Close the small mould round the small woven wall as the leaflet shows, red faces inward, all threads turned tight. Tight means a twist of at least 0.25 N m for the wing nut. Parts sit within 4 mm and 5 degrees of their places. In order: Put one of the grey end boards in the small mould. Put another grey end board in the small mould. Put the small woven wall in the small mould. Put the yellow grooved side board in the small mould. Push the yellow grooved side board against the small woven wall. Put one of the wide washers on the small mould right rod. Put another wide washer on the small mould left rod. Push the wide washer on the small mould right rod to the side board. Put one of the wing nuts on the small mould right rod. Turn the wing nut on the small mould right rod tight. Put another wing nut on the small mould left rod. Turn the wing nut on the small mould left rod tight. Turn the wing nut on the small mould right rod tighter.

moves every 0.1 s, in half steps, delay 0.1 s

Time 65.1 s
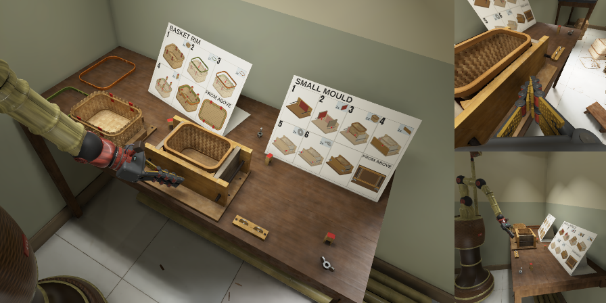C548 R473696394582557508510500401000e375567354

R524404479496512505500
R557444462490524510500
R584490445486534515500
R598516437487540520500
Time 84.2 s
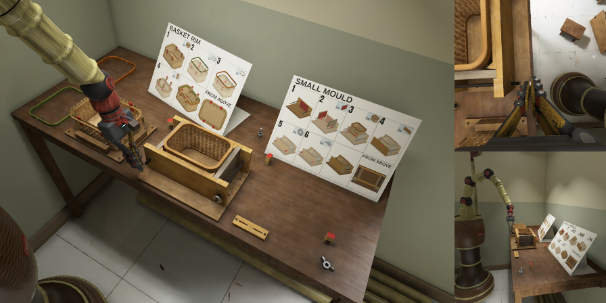C548 R442696408526595485451500413002e385542376

R512502519503498498500
R509498516508500497500
R507496512509500496500
R504496505
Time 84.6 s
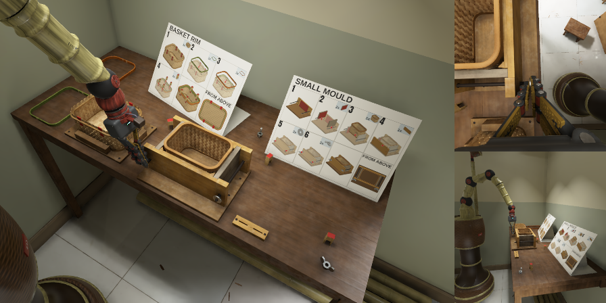C548 R445697413528595487452502412002e386544377

hold
hold
hold
R499498496508500497500
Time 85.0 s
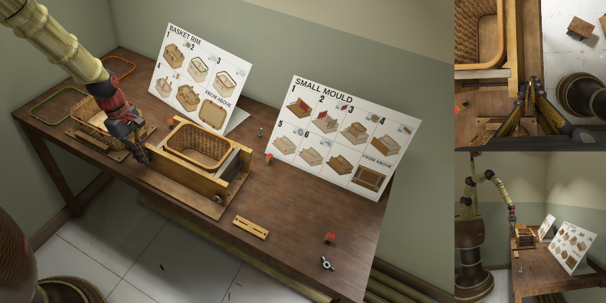C548 R445697414529595490452505412002e385544377

R499498496516500491500
R498498494522500489500
R498498494522500489500
R498498497517500492500
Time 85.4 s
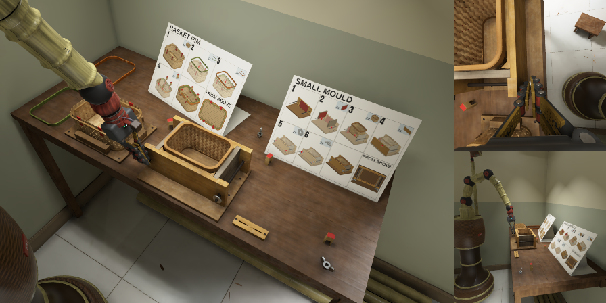C548 R445697414534594499453516413002e383544373

R499498498511500494510
R500498500505500496506
R499498498502500499500
hold
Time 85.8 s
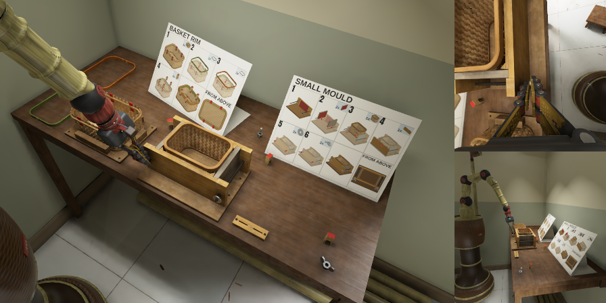C548 R445697414538592507454526415002e379545368

hold
hold
hold
hold
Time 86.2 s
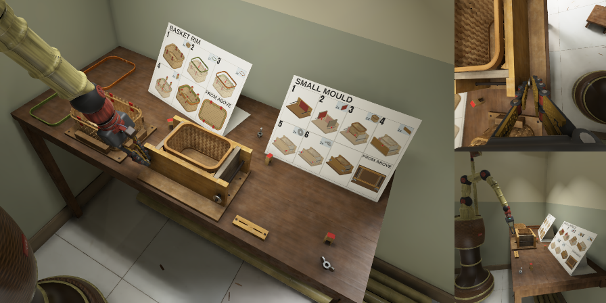C548 R445697414538592507454526415011e379545368

hold
hold
R499498496
hold
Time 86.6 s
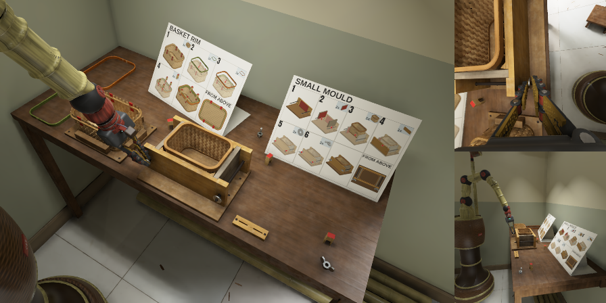C548 R445697414538592507454526415011e379545368

R500498497
hold
hold
R489474496
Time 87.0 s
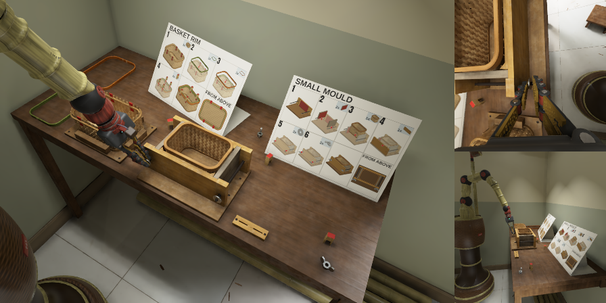C548 R445697414538592507454526415011e379546368

R481450494500500500507
R481422494
R485412494503498500500
R499432496522492503500
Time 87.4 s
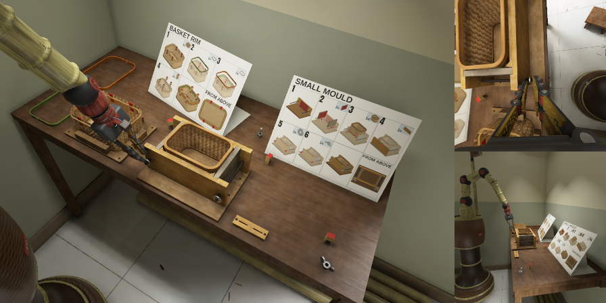C548 R442688413538592507454526415013e375538365

R513466498544484505500
R518490494555480504500
R514502492559480498500
R506506488561484492500
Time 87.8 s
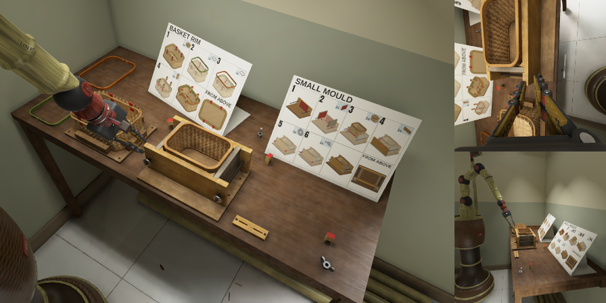C548 R444679413534587535461547420019e376531354

R502508483562488486500
R499518476561490482500
R496534471562494479500
R491556464561500474500
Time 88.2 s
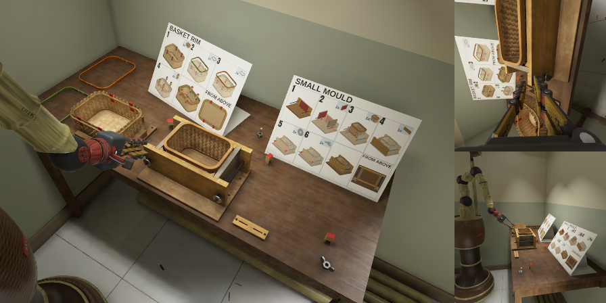C548 R445682410535561572474579445019e383545344

R486568461557506472500
R481568462550508473500
R479558466544510475500
R484544479533508480500
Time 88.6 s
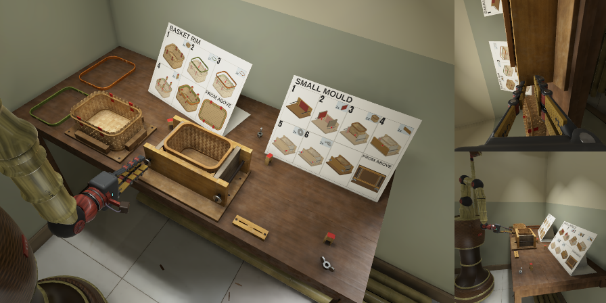C548 R443696404543521588490598482019e400578340

R496528501520506487500e534592519
R504514512511504492500
R502506509
hold
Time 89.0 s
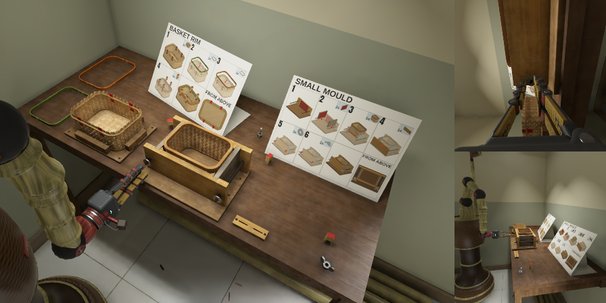C548 R442703403548500588500600500019e406599342

hold
hold
hold
hold
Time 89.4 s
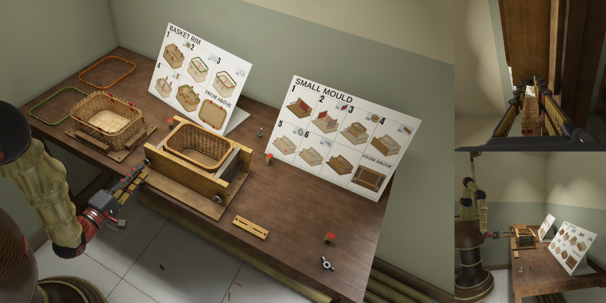C548 R442703403548500588501600500019e406599342

hold
hold
R500498507e508502514
R504498515500502500500e510502523
R506498518e509500526
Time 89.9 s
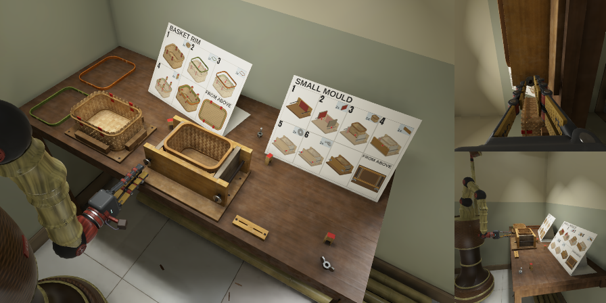C548 R442703404548500588501600500019e407599343

R505498516500502500500e511500524
R508496517e507500522
R508496517e502500519
R509496516e499500516
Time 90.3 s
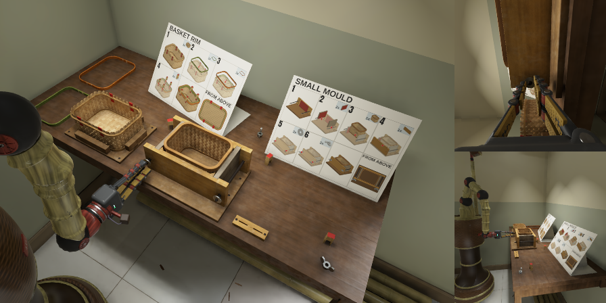C548 R443703408549500587501600500019e408599348

R509496516e499500516
R510496517e502500516
R509496516
R504496509
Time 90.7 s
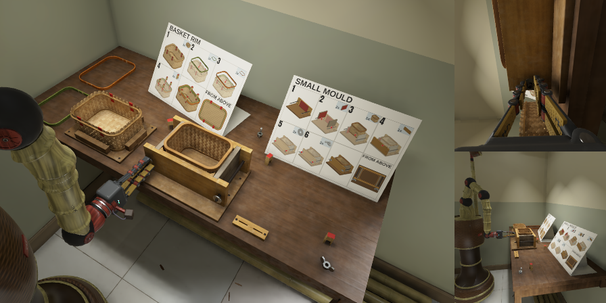C548 R445703412549500587501600500019e408599351

hold
hold
R491496482
R480492463
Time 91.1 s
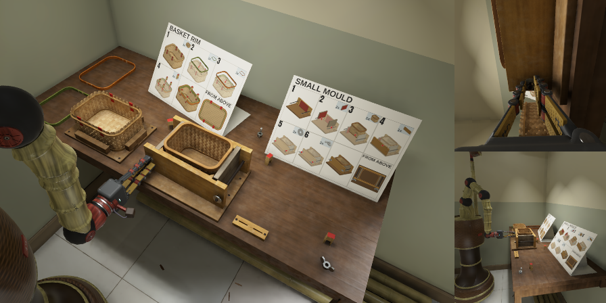C548 R446703413550500587500600500019e408599352

R474470452
R487448452
R526454448
R571476442
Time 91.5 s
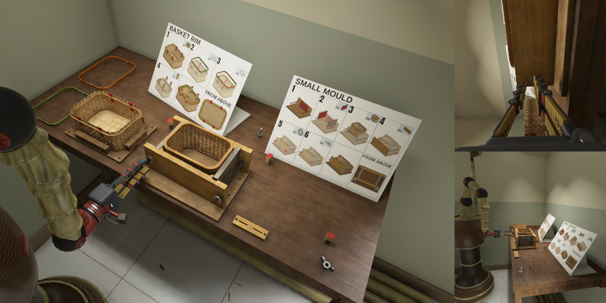C548 R442698405550500587500600499019e408594344

R600498433
R604510429
R602514429
R600512430
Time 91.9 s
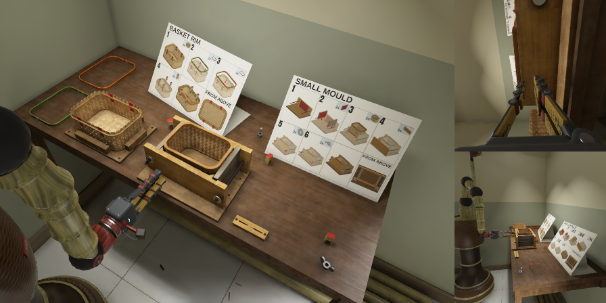C548 R461697391549500587501600500019e414593330

R598512431
R600514433
R596514435
R588512444
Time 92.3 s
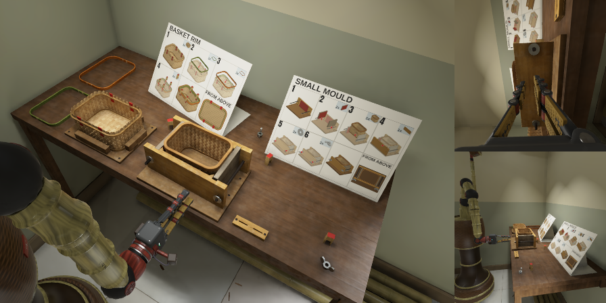C548 R483701376549500587501600500019e421600318

R568506474
R546500505
R521498514500502500500
hold
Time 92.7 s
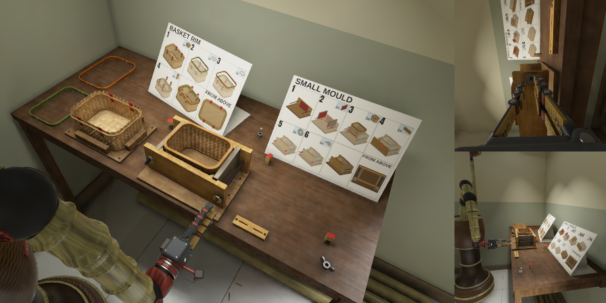C548 R498703369549500587501600500019e425606314

R497496502
hold
hold
hold
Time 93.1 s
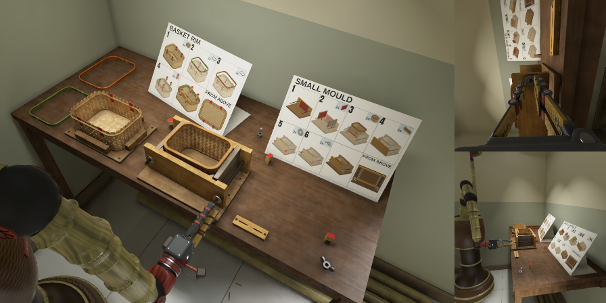C548 R499703370549500587501600500019e425606314

R495496504
R495494504
hold
R497496502
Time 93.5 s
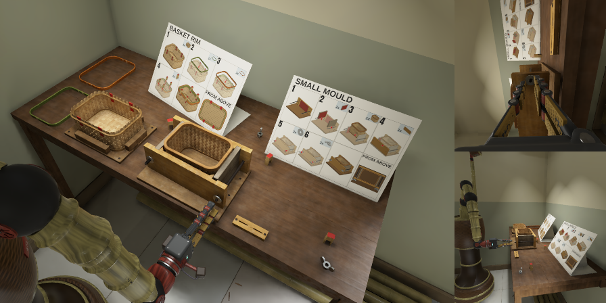C548 R499703371549500587501600500019e425606315

hold
R498496501
hold
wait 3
R503498508
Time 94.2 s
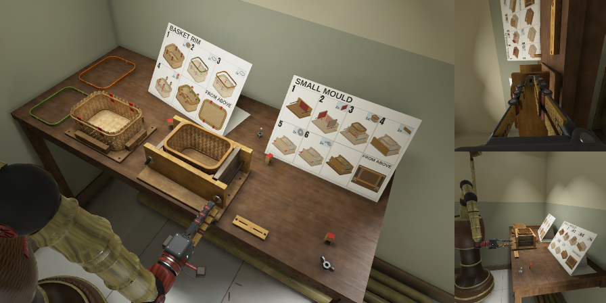C548 R499703371549500587501600500019e425606315

R508498514
R510498517
R509498518
R507498520
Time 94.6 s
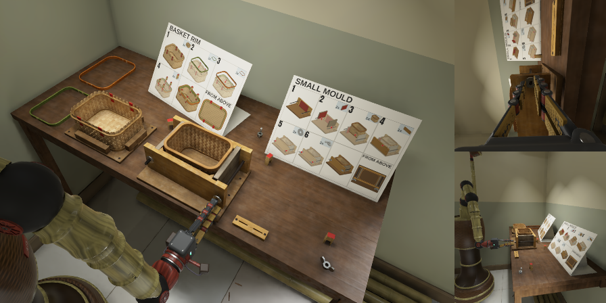C548 R501703373549500587501600500019e426607316

R508496521
R508496521
R508496517
R503496510
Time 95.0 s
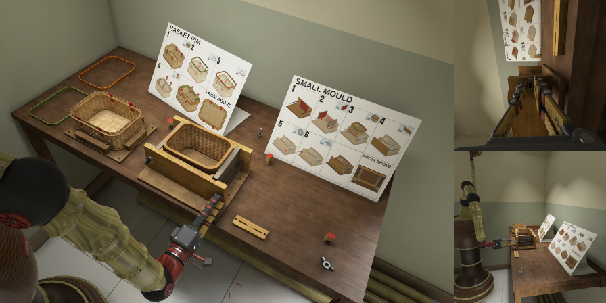C548 R504703378549500587501600500019e427608319

hold
hold
hold
R500496503
R501496504
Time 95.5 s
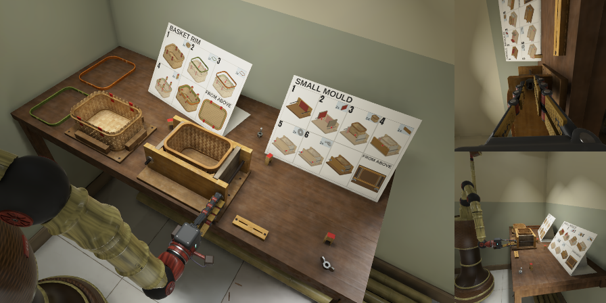C548 R504703379549500587501600500019e427608320

hold
hold
R497496502
hold
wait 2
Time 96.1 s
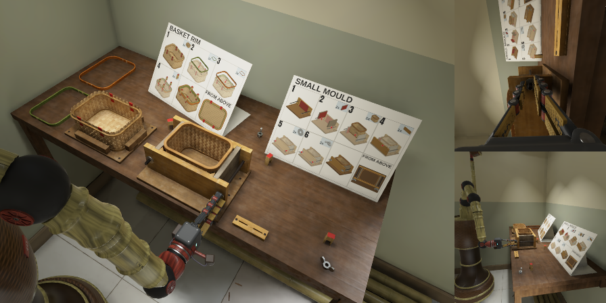C548 R504703379549500587501600500019e427608321

hold
R487496480
R476492461
R470476453
R473452458500500500500
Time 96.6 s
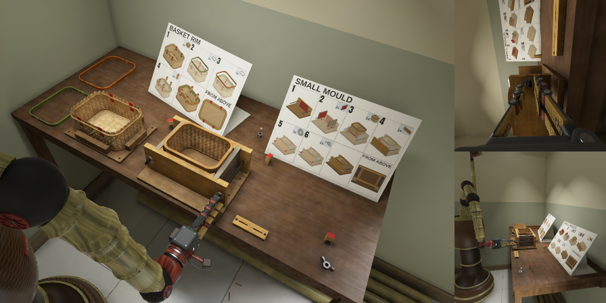C548 R502703375550500587500600500019e426607318

R484418475
R492392493
R498388504
R498402504
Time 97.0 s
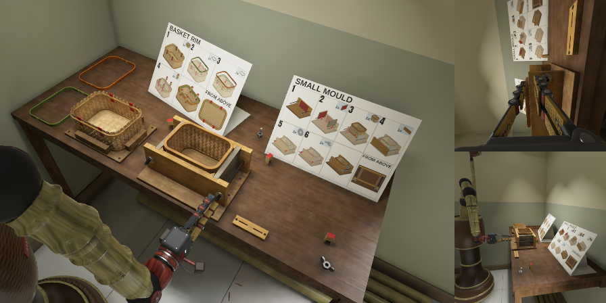C548 R499688369550500587500600500019e422592314

R498426501
R500450500
R498474501
hold
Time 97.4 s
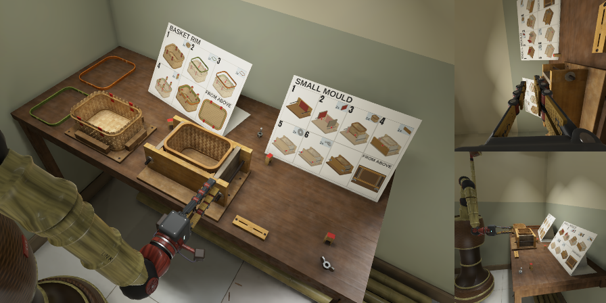C548 R499673369550501587500600499019e417579315

hold
hold
B501500500
B505501500
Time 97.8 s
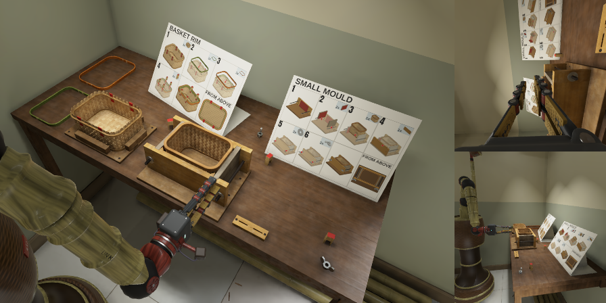C548 R499671369550500587500600500019e417578315

B512501500
B518502500
B523502500
B528503500
